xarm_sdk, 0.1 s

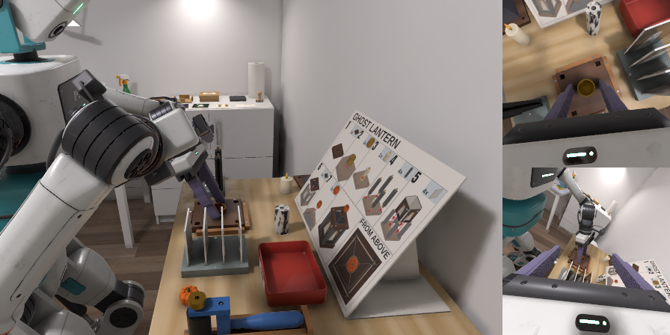R 338 -244 267, 18 90 -40, 91 0 41, 128. L 435 -36 35, 41 -15 -90, -35 -94 0, 64. Camera 353 -786 469, 21 89 -40, 97 -23 0
right.set_servo_cartesian([338.3, -243.9, 267.1, 134.1, -55.0, 130.3])
right.set_gripper_position(850)
left.set_servo_cartesian([435.2, -36.2, 35.1, -179.8, -25.8, -20.3])
left.set_gripper_position(423)

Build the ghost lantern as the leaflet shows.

right.set_servo_cartesian([338.3, -243.9, 266.9, 134.1, -55.0, 130.3])
left.set_servo_cartesian([438.7, -34.3, 55.1, -179.8, -25.8, -19.8])
left.set_gripper_position(396)
